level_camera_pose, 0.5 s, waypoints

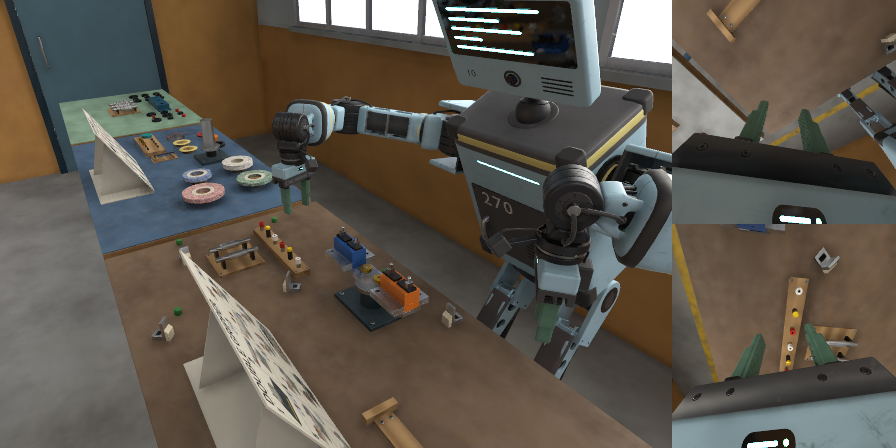R -121 524 1107, 0 100 -1, -65 -1 -76, 56. L 297 473 556, -1 100 -1, 33 1 94, 44. Base. Camera 701, -2 47 88, 100 3 0
R470631527500600499435499424056 L574618389499600499533501594044 B500500500

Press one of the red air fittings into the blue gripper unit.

R441646562500600500449500414056
